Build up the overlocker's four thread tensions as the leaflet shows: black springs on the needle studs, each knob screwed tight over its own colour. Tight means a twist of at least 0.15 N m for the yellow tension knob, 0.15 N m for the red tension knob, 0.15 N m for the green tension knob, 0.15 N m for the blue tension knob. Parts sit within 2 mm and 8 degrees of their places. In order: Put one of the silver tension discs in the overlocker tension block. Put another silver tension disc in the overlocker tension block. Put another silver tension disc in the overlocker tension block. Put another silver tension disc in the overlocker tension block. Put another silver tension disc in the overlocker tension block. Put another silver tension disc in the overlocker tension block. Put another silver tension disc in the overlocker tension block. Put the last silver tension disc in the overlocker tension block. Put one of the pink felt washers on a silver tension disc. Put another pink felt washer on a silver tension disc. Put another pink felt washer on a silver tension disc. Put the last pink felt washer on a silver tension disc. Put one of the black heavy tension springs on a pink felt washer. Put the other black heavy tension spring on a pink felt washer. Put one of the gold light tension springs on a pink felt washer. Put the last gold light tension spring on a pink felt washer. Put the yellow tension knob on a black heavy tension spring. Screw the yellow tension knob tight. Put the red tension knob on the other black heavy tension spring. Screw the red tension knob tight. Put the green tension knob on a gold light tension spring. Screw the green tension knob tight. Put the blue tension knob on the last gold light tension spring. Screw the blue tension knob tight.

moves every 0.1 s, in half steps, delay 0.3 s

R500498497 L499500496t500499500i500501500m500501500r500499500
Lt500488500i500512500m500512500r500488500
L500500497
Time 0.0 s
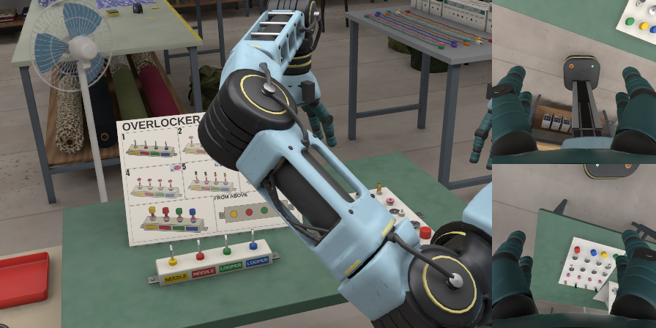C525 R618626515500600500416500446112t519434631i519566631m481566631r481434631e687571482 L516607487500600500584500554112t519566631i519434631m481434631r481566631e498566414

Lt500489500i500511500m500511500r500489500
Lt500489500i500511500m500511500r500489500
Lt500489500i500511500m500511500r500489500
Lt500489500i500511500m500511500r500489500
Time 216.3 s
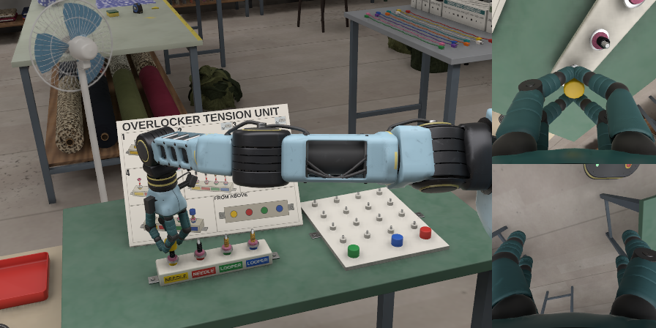C525 R708626537500600500400500502112t519434631i519566631m481566631r481434631e747571472 L451674522500600500577500436000t519506630i519494631m481493631r481505632e502602468

L503498498500416500500t500504500i500497499m500497499r500504499e498506497
L503498498500382500500t500508500i500492500m500493500r500509500
L502498496500366500500i500492500r500509500
L502498496500358500500r500508500
L500498497498356501500
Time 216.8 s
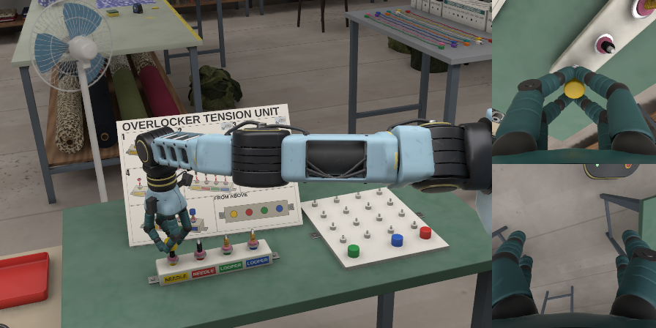C525 R708626538500600500400500502112t519434631i519566631m481566631r481434631e747571472 L451674523501600500593499463000t519508631i519493631m481491631r481506631e502603467

L502498499498356501500r500502500
L502498499500358500500
L502498499501358502500
L500498497500358500500
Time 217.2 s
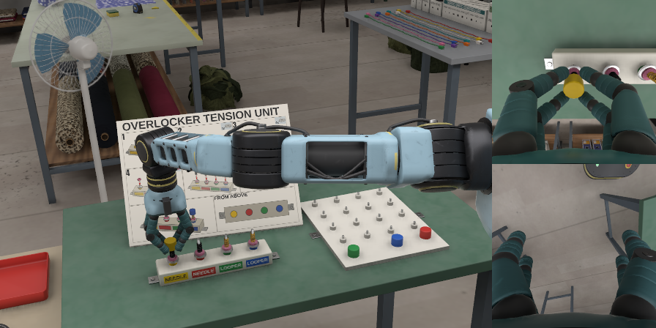C525 R708626538500600500400500502112t519434631i519566631m481566631r481434631e747571472 L451674522501600500583500556012t519514631i519486631m481486631r481515631e502602468

L503498498500356500500
L503498498500356500500r500499500
L502498499498356501500
L500498497500358500500
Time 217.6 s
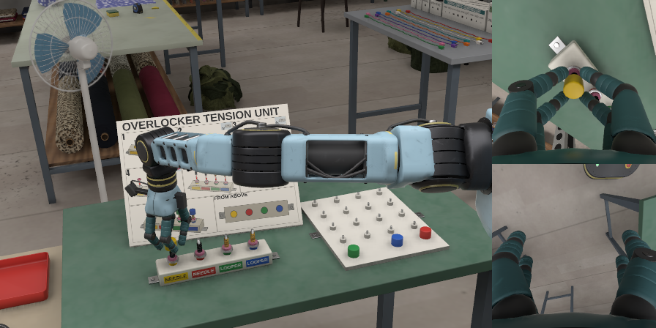C525 R708626537500600500400500502112t519434631i519566631m481566631r481434631e747571472 L451674522501600500521500598012t519514631i519486631m481486631r481515631e502602468

L502498499500358500500e499506498
L503498498500356500500
L503498498499356498500
L503498498499356498500
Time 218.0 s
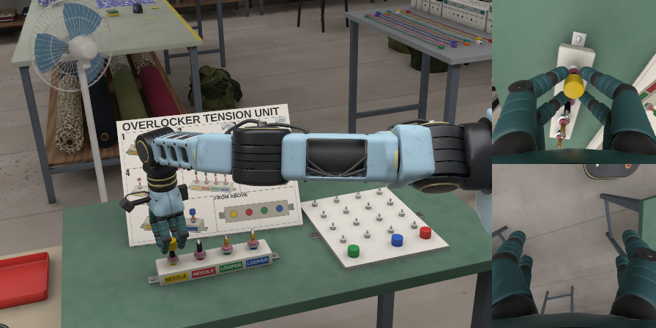C525 R708626538500600500400500502112t519434631i519566631m481566631r481434631e747571472 L451674522500600500438500579012t519514631i519486631m481486631r481514631e502601467

L502498499500358500500
L502498499500358500500
L500498497500358500500
L500498497500356500500
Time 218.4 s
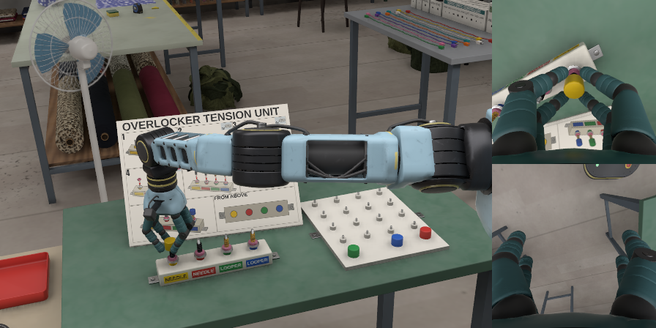C525 R708626538500600500400500502112t519434631i519566631m481566631r481434631e747571472 L451674522500600500400500491012t519514631i519486631m481486631r481514631e502602467

L502498499500356500500
L502498499500356500500
L503498498500358500500
L503496498500362500500t500495500i500505500m500505500r500495500e498506497
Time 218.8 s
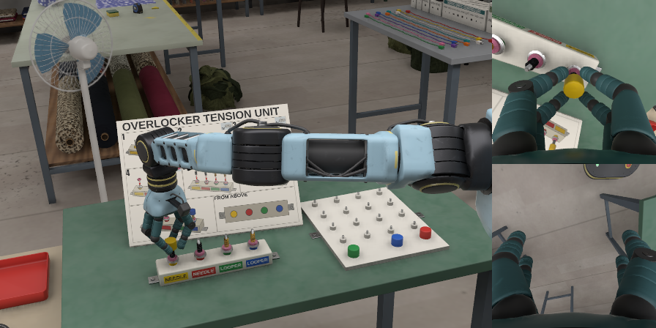C525 R708626537500600500400500502112t519434631i519566631m481566631r481434631e747571472 L451674522500600500434500425012t519514631i519486631m481486631r481514631e502601468

L503498498500386500500
L502498499502418499500t500495500m500505500r500495500
L502498499500454500500t500495500i500505500m500505500r500495500
L500498497500480500500t500495500i500505500m500505500r500495500
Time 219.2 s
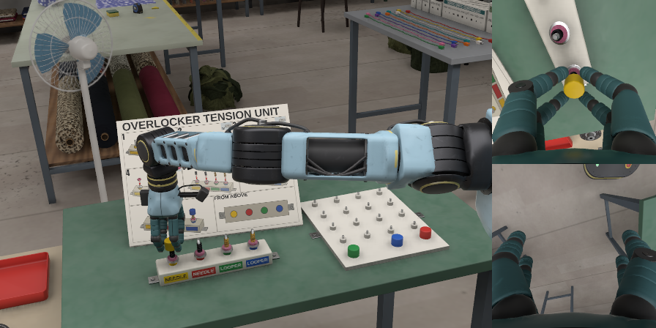C525 R708626538500600500400500502112t519434631i519566631m481566631r481434631e747571472 L451674522500600500514500401008t519512631i519488631m481488631r481512631e502602467

Lt500495500i500505500m500505500r500495500
Lt500498499i500503499m500504499r500496499
Lt500495497i500508496m500508496r500492496
L502498499500506500500t500497498i500505497m500506497r500494497
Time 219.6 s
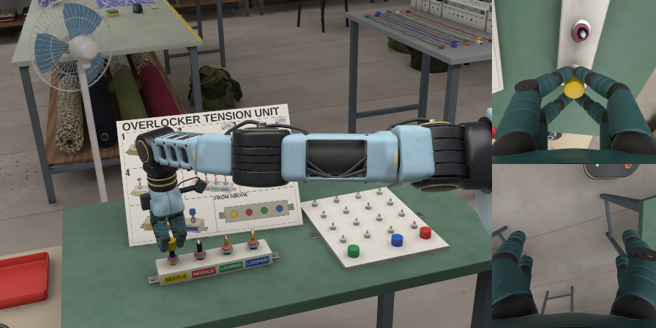C525 R708626538500600500400500502112t519434631i519566631m481566631r481434631e747571472 L451674522500600500541500409000t519506632i519493632m481493632r481507632e502602468

L502498499500542500500t500496498i500505497m500506497r500494497
L502498499500584500500t500495498i500506497m500508496r500493497
L502498499500618500500t500494497i500509496m500509495r500491495
L502498499500634500500t500493497i500510496m500511495r500490495
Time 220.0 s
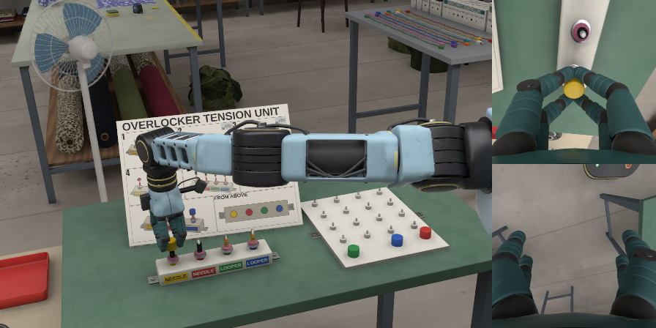C525 R708626538500600500400500502112t519434631i519566631m481566631r481434631e747571472 L451674522500600500528500404000t519506631i519493631m481494631r481506631e502602468

L502498499502642499500i500511495m500511495r500489495
L502498499502644499500t500492497i500512494m500512494r500487494
L502498499503644500500
L503498498501642502500m500512494
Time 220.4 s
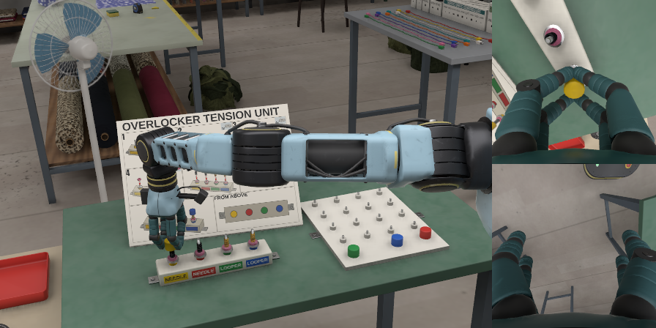C525 R708626538500600500400500502112t519434631i519566631m481566631r481434631e747571472 L451674522501600500450500413000t519505630i519493631m481495631r481506631e502602468

L503498498501642502500i500513494
L502498499500644500500
L502498499500644500500
L500498497500644500500
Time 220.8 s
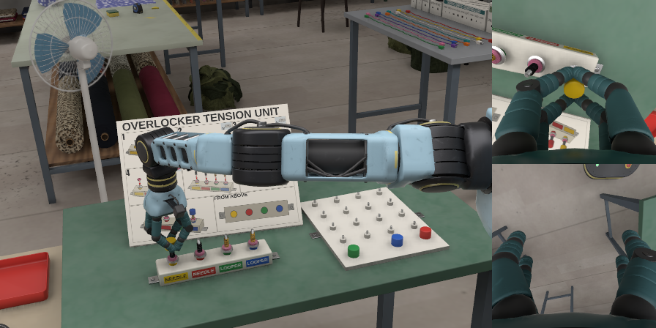C525 R708626538500600500400500502112t519434631i519566631m481566631r481434631e747571472 L451674522500600500401500483000t519505631i519493631m481495631r481506631e502601467

L500498497501644502500
L502498499501644502500
L502498499501642502500e499504496
L502498499500642500500
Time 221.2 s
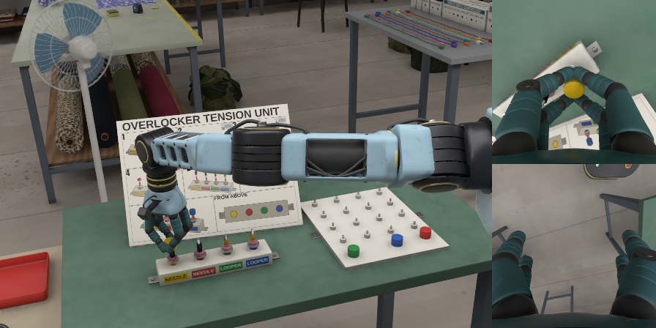C525 R708626538500600500400500502112t519434631i519566631m481566631r481434631e747571472 L451674522501600500424501565000t519505631i519493631m481495631r481506631e502602468

L502498499500642500500
L500498497500644500500m500513494
L500498497503644500500
L500498497503644500500
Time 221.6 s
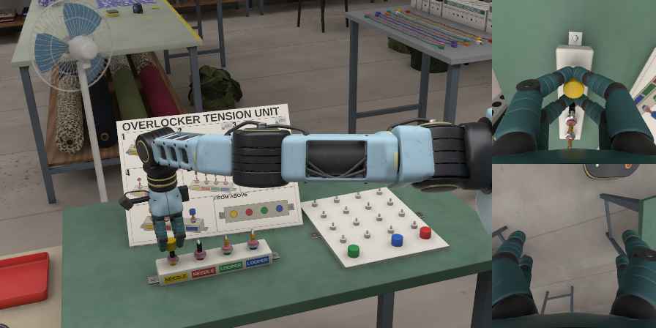C525 R708626537500600500400500502112t519434631i519566631m481566631r481434631e747571472 L451674523500600499502501600000t519505631i519493631m481495631r481506631e502602468

L502498496502644499500
L502498499500644500500
L502500499500642500500
L502498499500642500500
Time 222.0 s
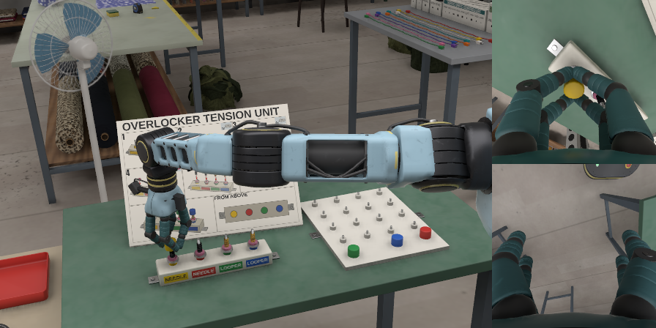C525 R708626537500600500400500502112t519434631i519566631m481566631r481434631e747571472 L451674522500600500578500562000t519505631i519493631m481495631r481506631e502602467

L502498499500642500500
L502498499500638500500e499506498
L502498499502614499500
L502498499502584499500
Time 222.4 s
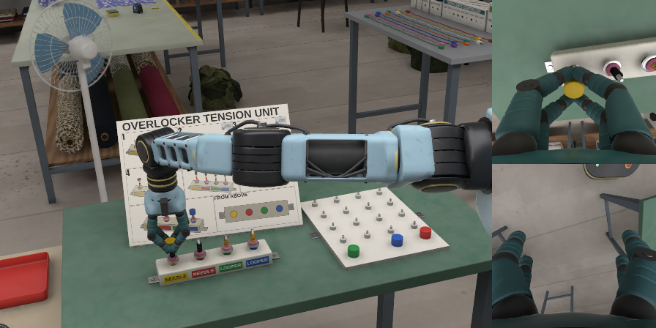C525 R708626537500600500400500502112t519434631i519566631m481566631r481434631e747571472 L451674522500600500600500491000t519505631i519493631m481495631r481506631e502602468

L502498499500548500500
hold
Lt500495498i500509496m500509496r500491496
hold
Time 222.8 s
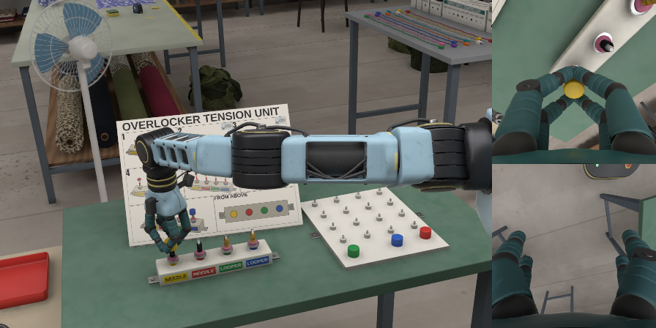C525 R708626537500600500400500502112t519434631i519566631m481566631r481434631e747571472 L451674522500600500578500437000t519505631i519493631m481495631r481506631e502603468

hold
L502498496500482500500t500497498i500507497m500506497r500493497
L502498496500460500500t500506500i500498499m500497499r500502499
L502496499500426500500t500515500i500487500m500486500r500513500
L502494499500400500500t500516500i500483500m500483500r500517500
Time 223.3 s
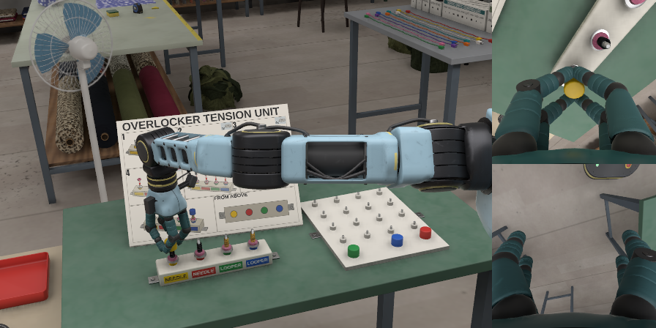C525 R708626538500600500400500502112t519434631i519566631m481566631r481434631e747571472 L451674522500600500579500438000t519505631i519493631m481495631r481506631e502603468

L502492499501382502500t500513501
L502492496501374502500t500506500
L502494496500372500500
L502496499500372500500t500501500
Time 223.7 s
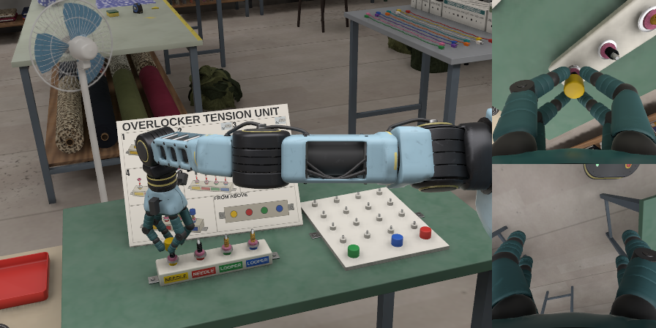C525 R708626538500600500400500502112t519434631i519566631m481566631r481434631e747571472 L451673523500600500599499487025t519521631i519480631m481480631r481520631e502602468

L502498499500374500500
L502498499500374500500
L503498498500372500500e499504496
L503498498500372500500
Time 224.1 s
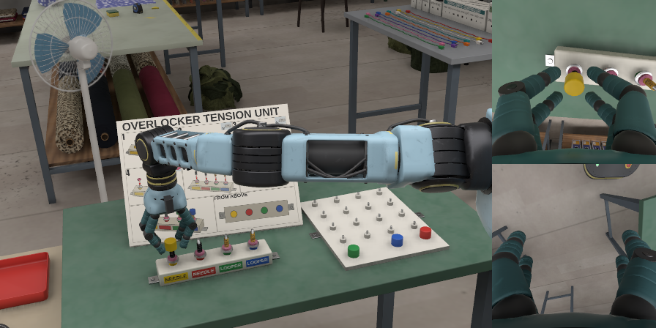C525 R708626537500600500400500502112t519434631i519566631m481566631r481434631e747571472 L451673523500600500579500561031t519523631i519476631m481477631r481523631e502602468

L502498499500372500500
L500498497500374500500
L502498499500374500500
L502498499498374501500
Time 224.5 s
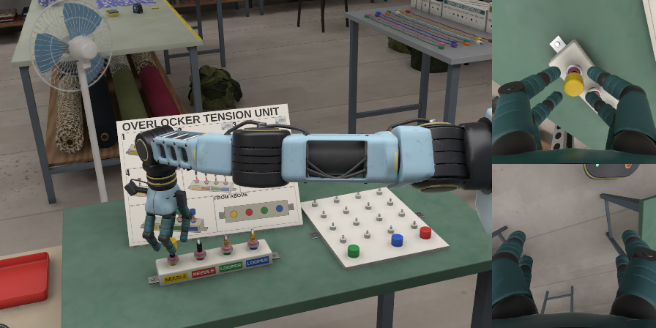C525 R708626537500600500400500502112t519434631i519566631m481566631r481434631e747571472 L451673522501600500513500599031t519524631i519476631m481477631r481524631e502602467

L505498504500372500500
L509498509500372500500
L508500514500372500500
L504502517499376498500
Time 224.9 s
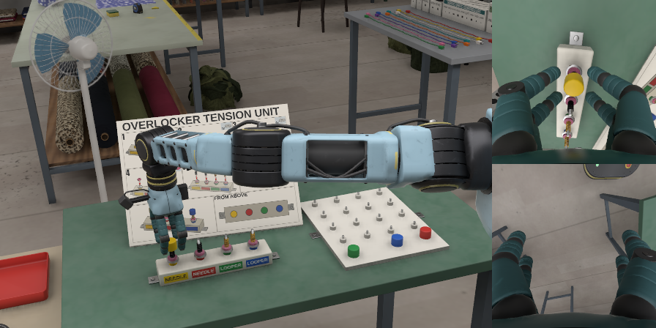C525 R708626538500600500400500502112t519434631i519566631m481566631r481434631e747571472 L451673523500600500439500580031t519524631i519476631m481477631r481524631e502602467

L497502517500394500500
L494502516500420500500t500494500i500504500m500505500r500495500
L497502509500452500500
Lt500494500r500495500
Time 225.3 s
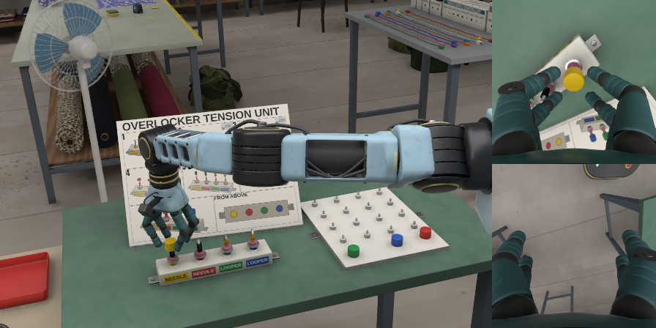C525 R708626537500600500400500502112t519434631i519566631m481566631r481434631e747571472 L452673525500600500403500524031t519524631i519476631m481477631r481524631e502603470

Li500504501m500505500r500495500
Lt500500499i500504500m500505500r500495500
Li500504500r500495500
Li500499500m500505500r500495500
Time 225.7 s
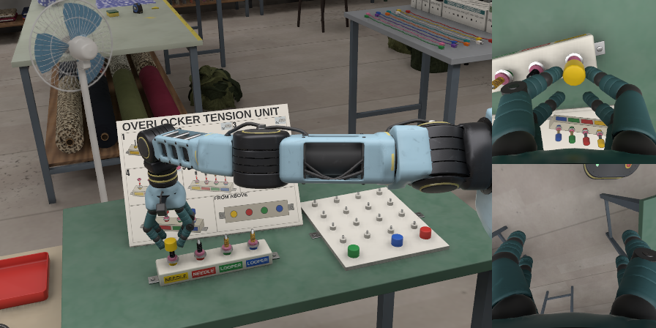C525 R708626538500600500400500502112t519434631i519566631m481566631r481434631e747571472 L451674527501600500400501496023t519519632i519480631m481481631r481519631e502604472

Li500499500m500505500r500495500
Lt499500500r500495500
Lm500505500r500495500
Lm500505500r500495500
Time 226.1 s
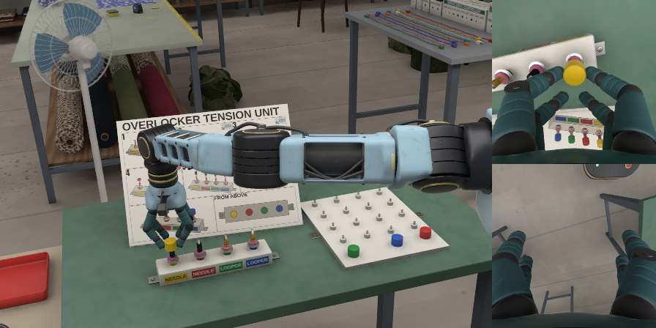C525 R708626538500600500400500502112t519434631i519566631m481566631r481434631e747571472 L451674527500600500400500496023t519520631i519481631m481487631r481513631e502604472

Lr500495500
Lt501500500m500505500r500496500
L502498499t501492498i500514496m500511495r500489495
Lt501483493i500526488m500523486r500477486
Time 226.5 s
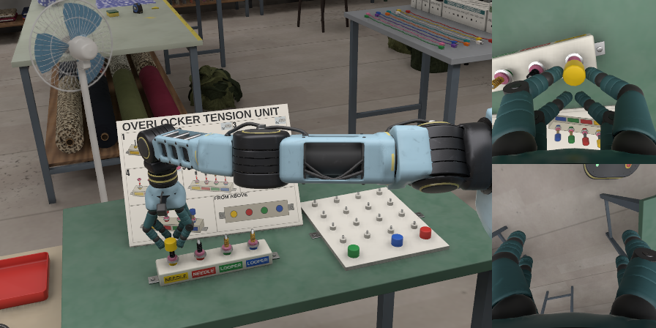C525 R708626537500600500400500502112t519434631i519566631m481566631r481434631e747571472 L451674527500600500400500496023t518520631i519480631m481492631r481507631e502604472

Lt500477489i500535481m500531477r500468477
Lm500530478
hold
hold
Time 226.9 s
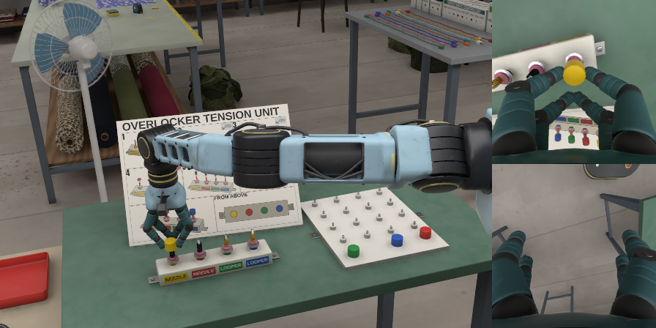C525 R708626538500600500400500502112t519434631i519566631m481566631r481434631e747571472 L451674527501600500400501496018t519517630i519483631m481495630r481505630e502604472

Lt500479491
hold
L503494498
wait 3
L508496497500530500500
L512496496500562500500
L515494494500584500500
L517494493501590502500
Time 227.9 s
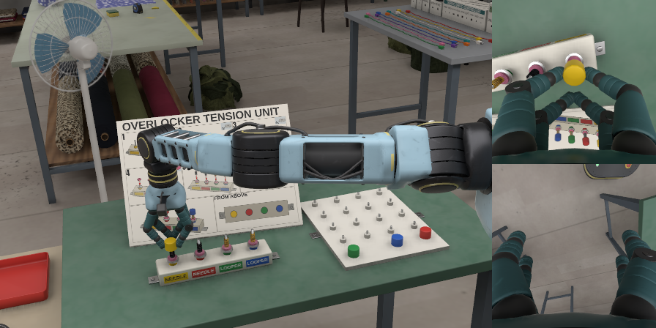C525 R708626538500600500400500502112t519434631i519566631m481566631r481434631e747571472 L452674527501600500400501506017t519517630i519483631m481495630r481505630e502604471

L516494491501590502500
L515496490500590500500e500496483
L514496488500590500500
L511494488500590500500
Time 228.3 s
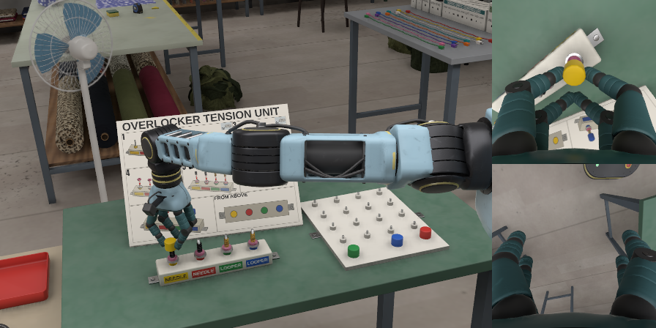C525 R708626538500600500400500502112t519434631i519566631m481566631r481434631e747571472 L454674527500600500414500551017t519517630i519483631m481495630r481505630e502602469

L510494486500590500500
L509496484500590500500
L506496484501592502500
L505494482501592502500
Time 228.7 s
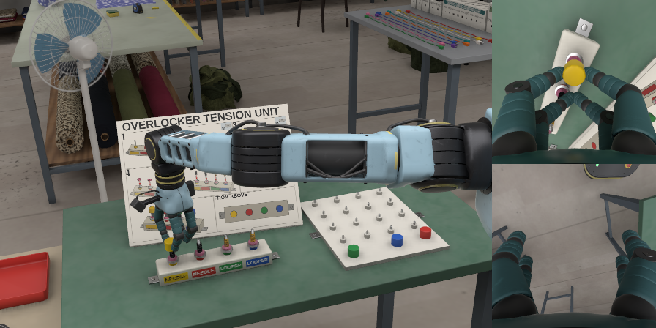C525 R708626538500600500400500502112t519434631i519566631m481566631r481434631e747571472 L455674525501600500453500588017t519517630i519483631m481495630r481505630e502601466

L503494483501592502500
L500494483500588500500
L500494486500576500500
L499494488500562500500
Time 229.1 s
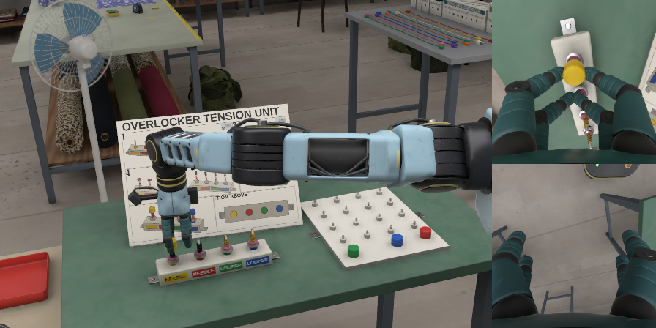C525 R708626538500600500400500502112t519434631i519566631m481566631r481434631e747571472 L456674522500600500508500600017t519517630i519483631m481495630r481505630e502599464

L499496491501552502500
L499496491501548502500
L497494492501548502500e500508493
L497494492500548500500e499510496
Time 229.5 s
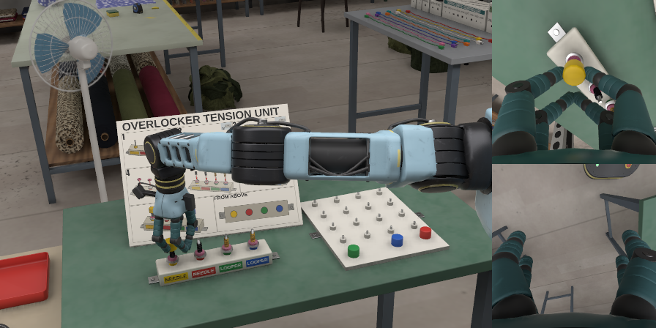C525 R708626538500600500400500502112t519434631i519566631m481566631r481434631e747571472 L455674520501600500548500588017t519517630i519483631m481495630r481505630e502599463

L497494492500548500500e500504497
L497496492501548502500
L495494493501548502500
L495494493501548502500i501533481
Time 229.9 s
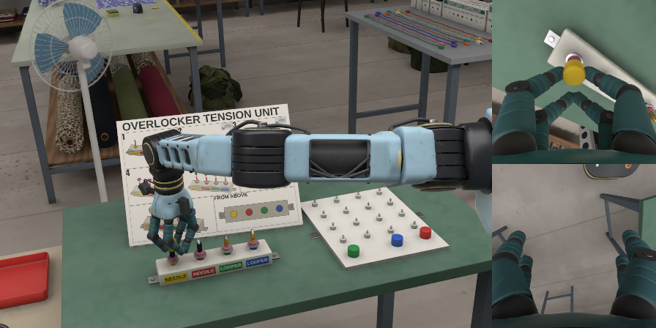C525 R708626538500600500400500502112t519434631i519566631m481566631r481434631e747571472 L455674519501600499573500568017t519517630i519483631m481495630r481505630e502600462

L494494495500548500500
L494494495502546499500i501533481
L497494495502538499500i501533481
L498496497501528502500i502533481
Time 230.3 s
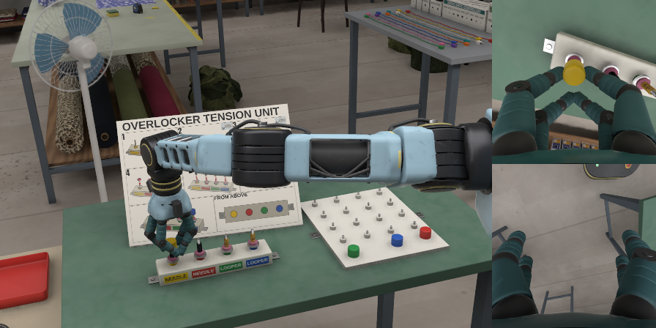C525 R708626538500600500400500502112t519434631i519566631m481566631r481434631e747571472 L453674518500600500588500547017t520517630i519483631m481495630r481505630e502600462

L499496498501520502500i502533481
L500494497501518502500i502533481
L499494498500516500500i502533481
L499494498500516500500i502533481
